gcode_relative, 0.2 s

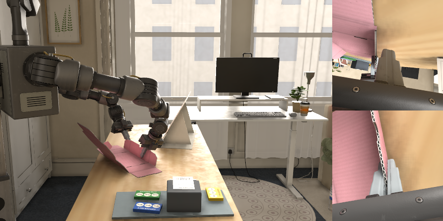R 570 -109 26, -15 51 -84, 98 -6 -21, 3. L 604 99 45, -5 -77 -64, 100 -6 -1, 0. Base. Camera -328 -1518 603, 58 79 -20, 80 -59 0

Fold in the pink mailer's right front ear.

T1 G91 G1 X0.0 Y0.0 Z0.0 A0.0 B0.0 C0.0 S1.2
T2 G91 G1 X-28.2 Y-12.6 Z-4.6 A0.0 B-0.2 C2.4 S0.0
